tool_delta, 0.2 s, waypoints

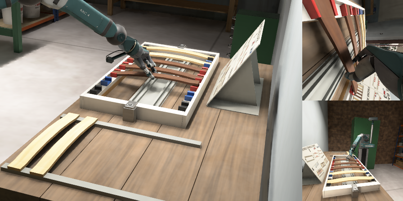R 51 583 1587, 61 77 -18, 29 0 96, 20, tips 14 22 124, 15 69 125, 7 45 63. Base. Camera 649, 3 40 92, 100 -7 0

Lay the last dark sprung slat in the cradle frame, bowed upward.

R506499507500500500485t502512498i502488498m500500500 B500500500
